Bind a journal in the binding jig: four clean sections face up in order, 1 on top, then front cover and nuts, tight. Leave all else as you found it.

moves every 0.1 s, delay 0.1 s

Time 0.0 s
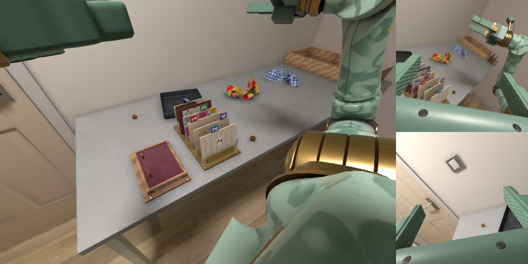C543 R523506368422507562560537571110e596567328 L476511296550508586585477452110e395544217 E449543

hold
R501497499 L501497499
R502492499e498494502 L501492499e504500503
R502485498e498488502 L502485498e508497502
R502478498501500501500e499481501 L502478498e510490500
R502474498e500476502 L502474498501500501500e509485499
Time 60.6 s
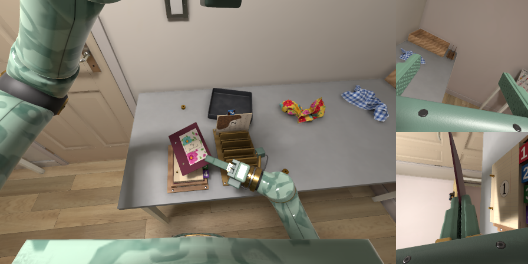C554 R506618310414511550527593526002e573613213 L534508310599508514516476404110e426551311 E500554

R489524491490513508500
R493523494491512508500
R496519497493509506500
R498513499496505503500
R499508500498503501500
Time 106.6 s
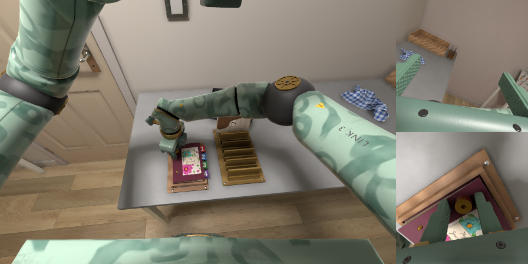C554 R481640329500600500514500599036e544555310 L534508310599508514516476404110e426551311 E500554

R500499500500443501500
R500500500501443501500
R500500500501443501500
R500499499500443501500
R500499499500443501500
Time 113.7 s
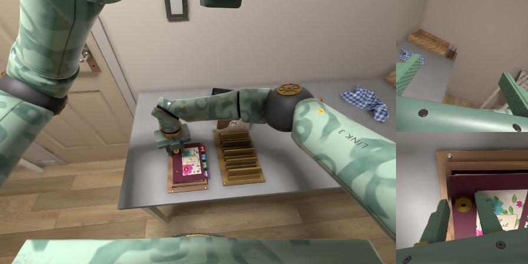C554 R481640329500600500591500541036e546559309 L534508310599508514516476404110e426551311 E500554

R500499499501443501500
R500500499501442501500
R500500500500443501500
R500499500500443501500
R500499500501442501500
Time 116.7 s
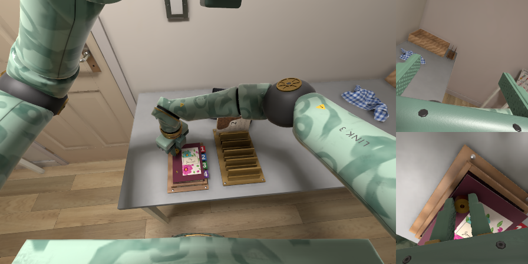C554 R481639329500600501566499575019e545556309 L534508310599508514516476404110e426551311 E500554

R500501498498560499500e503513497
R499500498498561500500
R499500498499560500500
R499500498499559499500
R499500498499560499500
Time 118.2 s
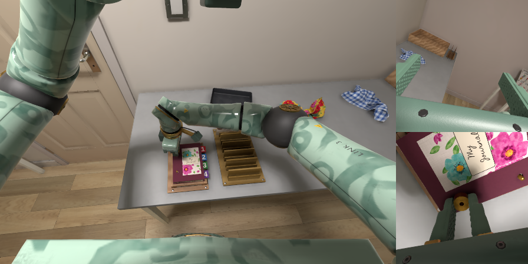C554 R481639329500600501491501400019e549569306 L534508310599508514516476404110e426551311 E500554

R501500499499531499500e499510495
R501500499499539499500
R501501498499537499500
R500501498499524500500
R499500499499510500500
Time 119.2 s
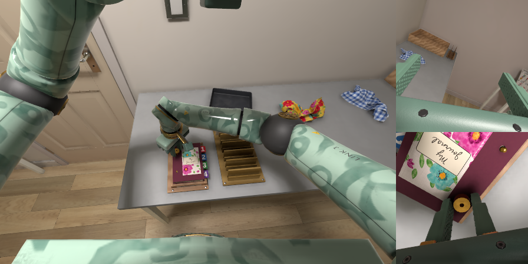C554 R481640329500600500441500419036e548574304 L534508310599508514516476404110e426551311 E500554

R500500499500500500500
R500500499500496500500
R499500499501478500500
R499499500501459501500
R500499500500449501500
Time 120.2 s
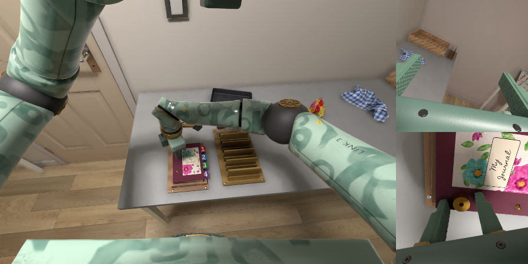C554 R481640329500600500552500414036e548567307 L534508310599508514516476404110e426551311 E500554

R500499500500467501500
R500499500500488500500
R500499500500498500500
R500500499500500500464
hold
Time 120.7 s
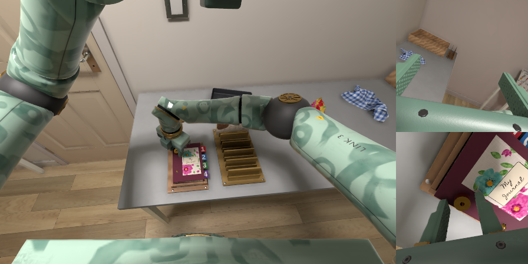C554 R481639329500600500581500441030e547564308 L534508310599508514516476404110e426551311 E500554

hold
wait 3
R500500499500504500500
R500500500500520500500
R500500500500537499500
R500500500500546499500
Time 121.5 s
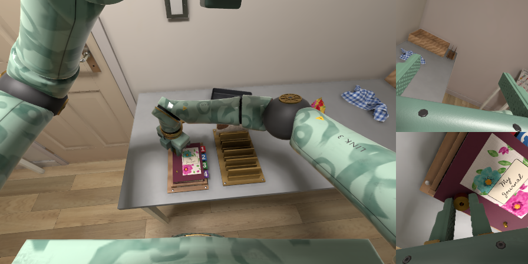C554 R481640329500600500574500432020e548565308 L534508310599508514516476404110e426551311 E500554

R500500500499548499500
R501501500499550499500
R501501500499550499500
R501501499499550499500
R501501499499546499500
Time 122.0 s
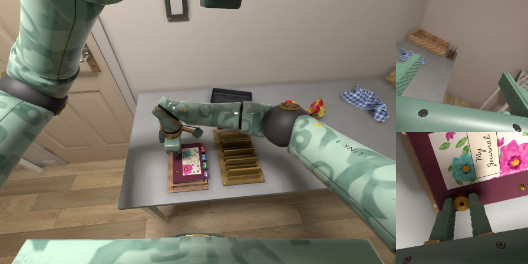C554 R481640329500600500499500400020e548569306 L534508310599508514516476404110e426551311 E500554

R501501498499530499500
R500501498499514500500
hold
hold
R500500498499501500525
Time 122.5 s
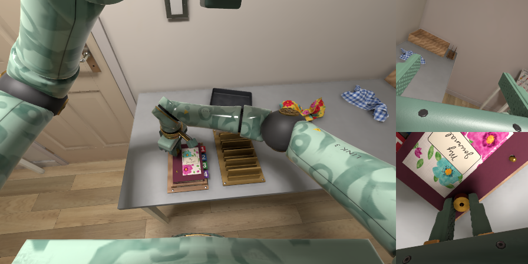C554 R481640329500600501458501409020e548572305 L534508310599508514516476404110e426551311 E500554

R500500498499497500500
R500499499499478500500
R500499500500457501500
R500499500501445501500
R500499499501442501500
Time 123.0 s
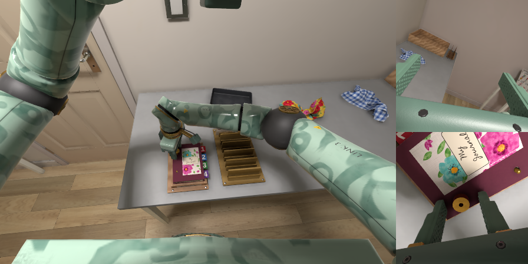C554 R481640329500600500487500401045e548570306 L534508310599508515516476404110e426551311 E500554

R499499499501443501500
R499499500500442501500
R500499500500443501500
R500499500501443501500
R500500499501443501500
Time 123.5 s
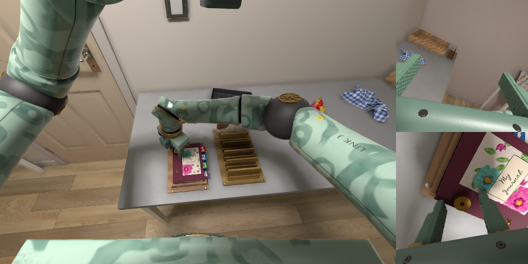C554 R481639329500600500580500440045e547563308 L534508310599508514516476404110e426551311 E500554

R500499499501443501500
R500499499500443501500
R499499500500443501500
R500500500501442501500
R500500500501442501500
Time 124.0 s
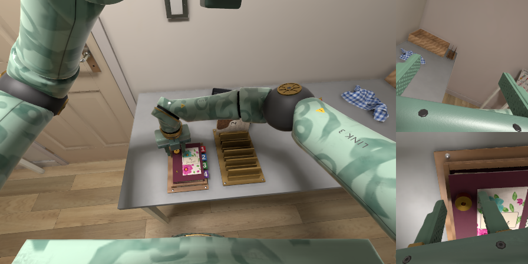C554 R481639329500600500593500537045e546558309 L534508310599508514516476404110e426551311 E500554

R500500499501442501500
R500497500500446501500
R502487502500465501500
R505476506502486501500
R510469512505494501500
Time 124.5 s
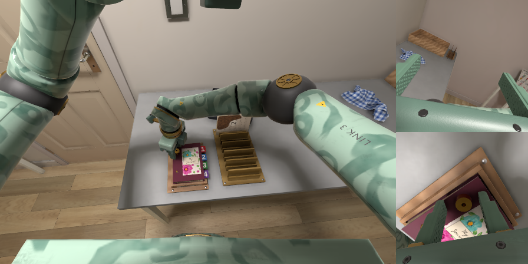C554 R481638329500600500526500596045e545553310 L534508310599508514516476404110e426551311 E500554

R515467518509493502500e523478507
R520469526512491502500
R525474532514490503500
R529478538515489503500
R532481540515489503500
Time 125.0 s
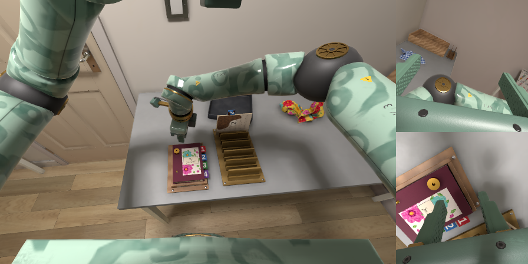C554 R490622340495598517512484598045e558541313 L534508310599508514516476404110e426551311 E500554

R534484543514489503500
R534487542512490503500
R530490536510493502500
R521494525507495501500
R511497513
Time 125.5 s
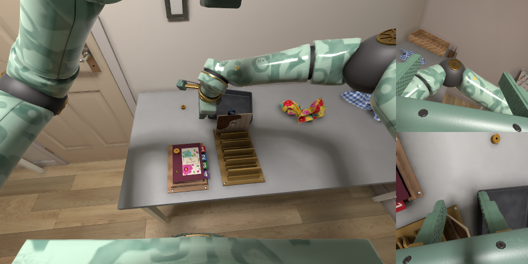C554 R507614361485592537496462593045e576537312 L534508310599508514516476404110e426551311 E500554

hold
hold
R500500499501500500500
hold
hold
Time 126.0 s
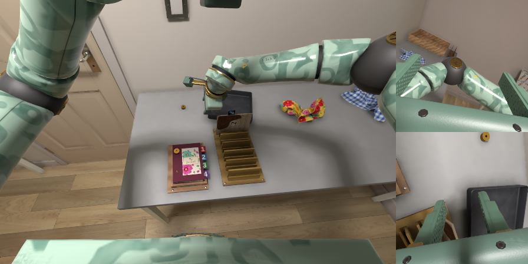C554 R510614365484591539493459591045e578537311 L534508310599508514516476404110e426551311 E500554

hold
B501499507
B503497519
B505495533
B507493546
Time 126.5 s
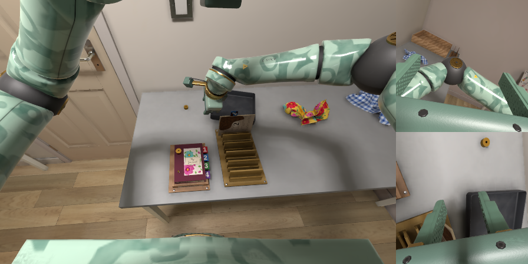C554 R510614365484591539493459591045e579537310 L534508310599508515516476404110e427551312 E500554

B509492557
B511490566
B512489572
B512489576
B512489577
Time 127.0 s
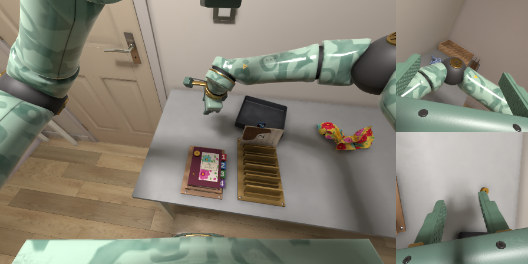C554 R510614364484591539493459591045e580537309 L534508310599508515516476404110e428551312 E500554

B512489576
B512490573
R500499500 B511490567
B509491557
B507493546
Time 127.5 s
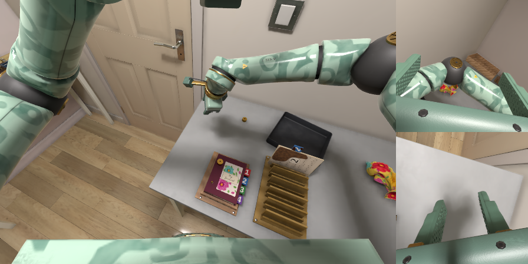C554 R510614364484591539493459591045e579537309 L534508310599508514516476404110e428551312 E500554

B505495534
B503497522
hold
hold
hold
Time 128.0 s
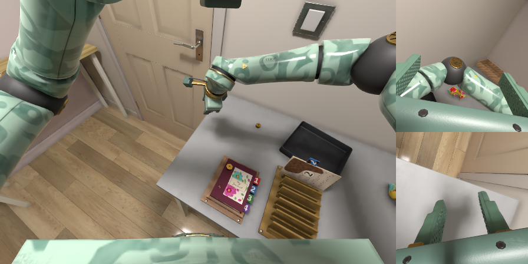C554 R510614365484591539493459591045e578537311 L534508310599508514516476404110e426551311 E500554

hold
hold
R512499499499496498505
R525499498497492496500
R538501499496488494500
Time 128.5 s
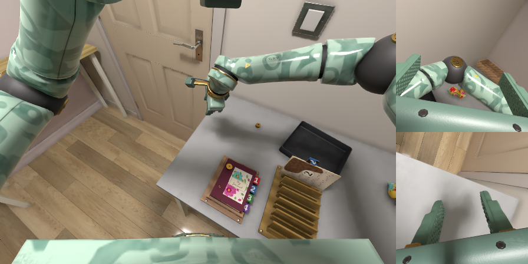C554 R513614364485591538489460591050e579537311 L534508310599508514516476404110e426551311 E500554

R545504500495485492500
R548507501494484492500
R546509502494483492500
R543512503494483493500
R541514505494483493500
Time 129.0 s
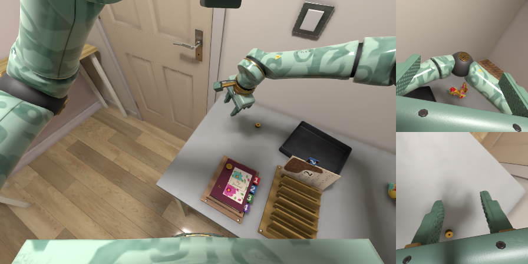C554 R536617365489596525460473587050e591535307 L534508310599508514516476404110e426551311 E500554

R539516505494483494500
R537518506495482494500
R535520506495482494500
R533521506495482495500
R530523506495482496500
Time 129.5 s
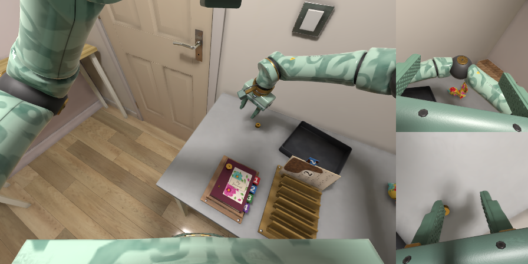C554 R556627368494599511432488572050e594540306 L534508310599508515516476404110e426551311 E500554

R528524506496482496500
R527525506496482496500
R525524505496482496500
R520521503497485497500
R513514502499489498500
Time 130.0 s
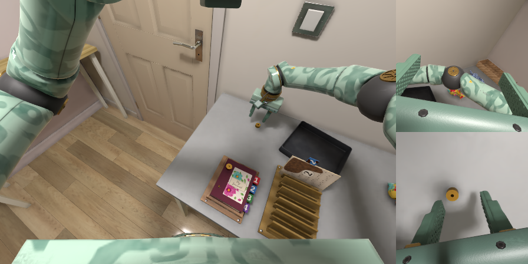C554 R570639371499600501412499548050e589551307 L534508310599508515516476404110e426551311 E500554

R508508500500494499500
hold
hold
R500499500500500500500
hold
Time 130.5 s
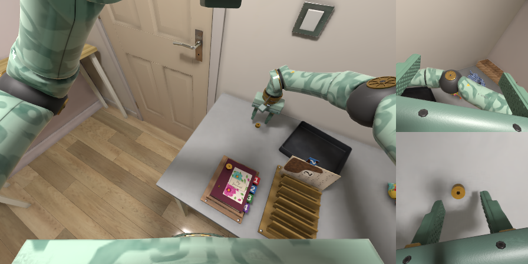C554 R573642371500600500409500541050e587554308 L534508310599508514516476404110e426551311 E500554

hold
R500508499
R500516498
R501519497
R501515497500500500482
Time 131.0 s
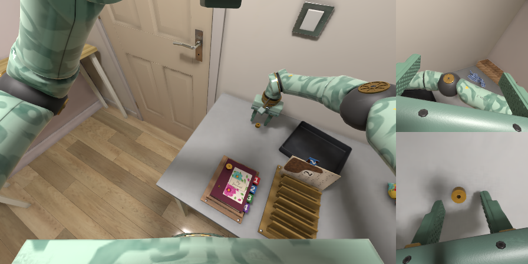C554 R573647371500600500409500541050e585557307 L534508310599508515516476404110e426551311 E500554

R501511498
R501507499
hold
R500501499
R500500499
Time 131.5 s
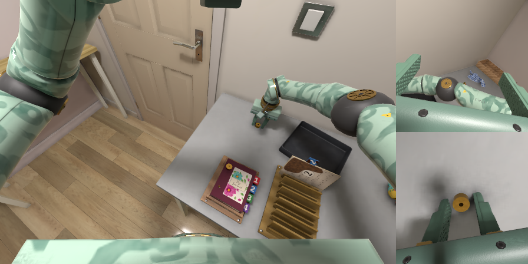C554 R574651370500600500409500541032e583561307 L534508310599508514516476404110e426551311 E500554

R500500499500500500468
hold
hold
hold
R499495499500496500500
R498486497500488500500
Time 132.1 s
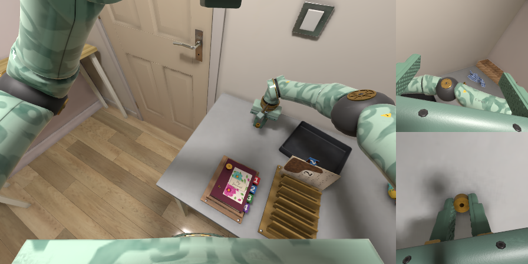C554 R574651370500600500409500541019e583561307 L534508310599508514516476404110e426551311 E500554

R498484496500487500500
R498490497500493500500
hold
hold
hold
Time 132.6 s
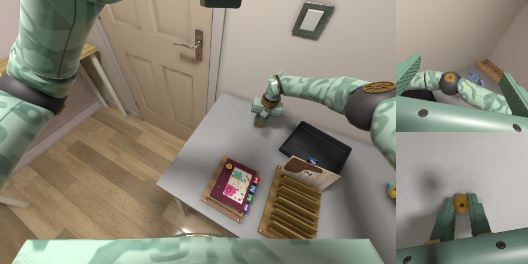C554 R573647369500600500404500528019e587557307 L534508310599508514516476404110e426551311 E500554

hold
R494487492501492500500
R489474484501484500500
R485470476500481500500
R482475472499481500500
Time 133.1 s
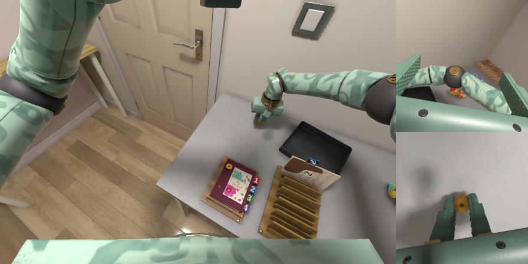C554 R570640365500600501401500514019e592551306 L534508310599508514516476404110e426551311 E500554

R479480470500480500500
R479483470500480500500
R479485468500481500500
R478488467499481500500e504482498
R477490467499481500500
